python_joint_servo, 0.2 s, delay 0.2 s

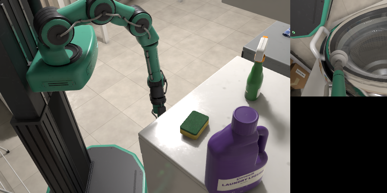R joints -30 81 32 63 -59 28 153, 367 49 563, 3 -44 -90, 91 38 -15, 40. Torso joints 750. Camera 419 -819 1648, -9 73 -68, 100 3 -9
arm.servo_j([-0.515, 1.419, 0.563, 1.093, -1.023, 0.491, 2.664])
arm.gripper.move(0.040)
torso.move(0.750)

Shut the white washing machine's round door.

arm.servo_j([-0.426, 1.423, 0.565, 1.070, -1.082, 0.497, 2.629])
